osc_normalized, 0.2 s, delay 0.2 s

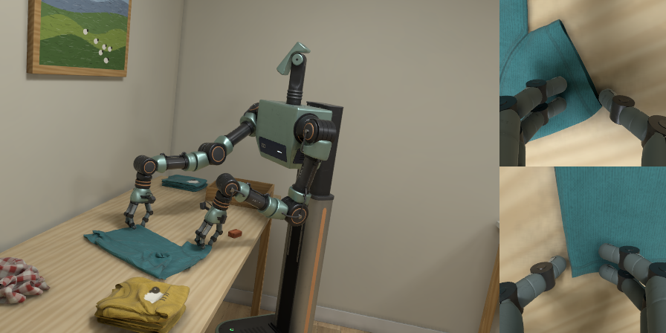R 649 -63 20, 5 2 -100, 92 38 5, 32, tips 0 -25 145, 12 24 146, -12 24 147. L 457 176 23, 18 -15 -97, -91 -41 -11, 32, tips 0 25 146, 12 -24 147, -12 -24 147. Base. Camera 1117 1659 646, -47 -86 -19, -88 45 12

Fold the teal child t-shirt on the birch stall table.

[-0.003, 0.000, -0.016, 0.000, 0.000, 0.000, 0.49, 0.000, 0.000, 0.000, 0.000, 0.000, 0.000, 0.000, 0.000, 0.000, 0.004, 0.001, -0.017, 0.000, 0.000, 0.000, 0.50, 0.000, 0.000, 0.000, 0.000, 0.000, 0.000, 0.000, 0.000, 0.000, 0.000, 0.000, 0.000]
